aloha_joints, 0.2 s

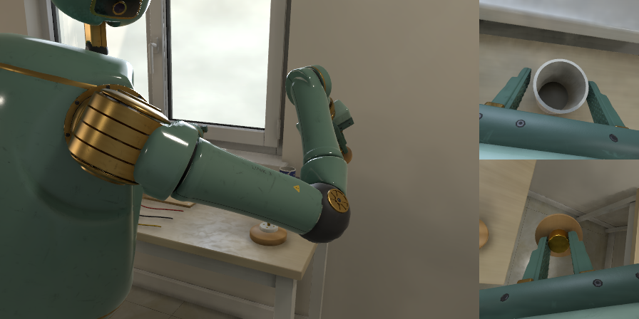R joints 75 16 -43 103 78 -123 -156, 634 -76 258, 62 18 -76, 76 -37 54, 27. L joints 46 66 -44 88 44 -62 -98, 610 551 54, 62 39 -69, 53 -85 -1, 75. Torso joints 213. Base. Camera 8 -725 477, 47 84 -27, 88 -48 3
[0.805, 1.146, -0.775, 1.538, 0.768, -1.083, -1.717, 0.69, 1.314, 0.286, -0.748, 1.796, 1.355, -2.152, -2.730, 0.24, 0.213, 0.000, 0.000, 0.000]

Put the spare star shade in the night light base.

[0.806, 1.146, -0.775, 1.537, 0.769, -1.082, -1.719, 0.46, 1.314, 0.286, -0.748, 1.797, 1.355, -2.152, -2.730, 0.00, 0.213, 0.000, 0.000, 0.000]
